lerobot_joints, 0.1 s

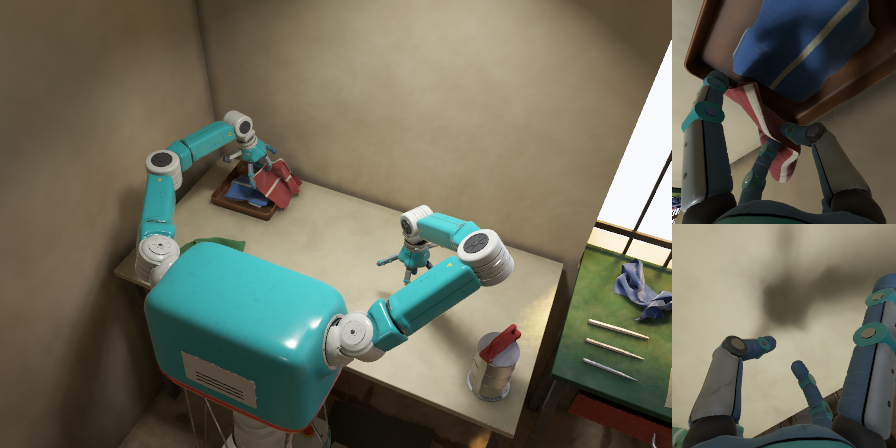R joints 123 70 -121 117 -68 62 56, 418 -269 130, 0 -1 -100, -100 -1 0, 27, tips 0 -20 123, 96 0 109, 0 21 123, -96 0 109. L joints 85 56 -74 57 -78 72 107, 656 335 119, 25 -21 -95, 4 98 -20, 0, tips 0 4 122, 75 0 122, 0 -8 122, -75 0 122. Torso joints 334. Base. Camera -684 -557 1460, 64 30 -71, 43 -90 0
{"right_j1.pos": 123.3, "right_j2.pos": 69.9, "right_j3.pos": -121.0, "right_j4.pos": 117.1, "right_j5.pos": -68.2, "right_j6.pos": 62.3, "right_j7.pos": 55.5, "right_grip.pos": 22, "right_thumb_x.pos": 0.0, "right_thumb_y.pos": -20.3, "right_thumb_z.pos": 123.0, "right_index_x.pos": 96.2, "right_index_y.pos": 0.0, "right_index_z.pos": 108.6, "right_middle_x.pos": 0.0, "right_middle_y.pos": 20.6, "right_middle_z.pos": 123.3, "right_ring_x.pos": -95.8, "right_ring_y.pos": 0.0, "right_ring_z.pos": 109.0, "left_j1.pos": 85.3, "left_j2.pos": 55.7, "left_j3.pos": -74.3, "left_j4.pos": 57.1, "left_j5.pos": -78.2, "left_j6.pos": 71.7, "left_j7.pos": 107.2, "left_grip.pos": 0, "left_thumb_x.pos": 0.0, "left_thumb_y.pos": 4.2, "left_thumb_z.pos": 122.0, "left_index_x.pos": 75.0, "left_index_y.pos": 0.0, "left_index_z.pos": 122.0, "left_middle_x.pos": 0.0, "left_middle_y.pos": -7.8, "left_middle_z.pos": 121.6, "left_ring_x.pos": -74.9, "left_ring_y.pos": 0.0, "left_ring_z.pos": 121.7, "t1.pos": 333.6, "forward.pos": 0.0, "left.pos": 0.0, "turn_left.pos": 0.0}

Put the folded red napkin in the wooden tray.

{"right_j1.pos": 123.3, "right_j2.pos": 69.9, "right_j3.pos": -121.0, "right_j4.pos": 117.1, "right_j5.pos": -68.2, "right_j6.pos": 62.3, "right_j7.pos": 55.5, "right_grip.pos": 22, "right_thumb_x.pos": 0.0, "right_thumb_y.pos": -20.9, "right_thumb_z.pos": 122.5, "right_index_x.pos": 96.2, "right_index_y.pos": 0.0, "right_index_z.pos": 108.7, "right_middle_x.pos": 0.0, "right_middle_y.pos": 20.5, "right_middle_z.pos": 123.3, "right_ring_x.pos": -95.9, "right_ring_y.pos": 0.0, "right_ring_z.pos": 108.9, "left_j1.pos": 85.0, "left_j2.pos": 56.3, "left_j3.pos": -74.2, "left_j4.pos": 55.5, "left_j5.pos": -77.8, "left_j6.pos": 72.5, "left_j7.pos": 105.0, "left_grip.pos": 0, "left_thumb_x.pos": 0.0, "left_thumb_y.pos": -15.4, "left_thumb_z.pos": 107.2, "left_index_x.pos": 75.4, "left_index_y.pos": 0.0, "left_index_z.pos": 122.3, "left_middle_x.pos": 0.0, "left_middle_y.pos": 19.6, "left_middle_z.pos": 99.9, "left_ring_x.pos": -74.8, "left_ring_y.pos": 0.0, "left_ring_z.pos": 121.7, "t1.pos": 333.6, "forward.pos": 0.0, "left.pos": 0.0, "turn_left.pos": 0.0}
